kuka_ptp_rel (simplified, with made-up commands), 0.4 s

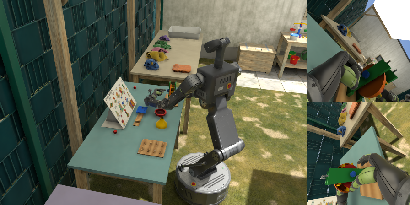R joints 31 33 -86 113 140 67 24, 440 -10 115, 68 74 -1, 64 -59 -50, 78, tips 15 -1 124, 24 90 125, 6 94 125, -10 40 66, -21 39 60. L joints 31 16 -16 43 -56 72 159, 537 101 111, -27 -96 4, -96 27 -6, 0, tips 21 -44 80, 18 -48 125, 6 -44 75, -10 -40 67, -22 -38 60. Torso joints 464. Base. Camera -1195 1392 1282, 71 -48 -52, -55 -84 2

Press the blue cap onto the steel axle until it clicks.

R: PTP_REL {A1 0.27, A2 -1.44, A3 0.44, A4 -1.36, A5 0.56, A6 0.22, A7 -0.32}
R: GRIP(52.3)
R: SET_thumb({thumb_x -0.2, thumb_y 6.8, thumb_z 0.2})
R: SET_index({index_x 0.0, index_y -18.0, index_z 0.3})
R: SET_middle({middle_x 0.0, middle_y -16.8, middle_z 0.0})
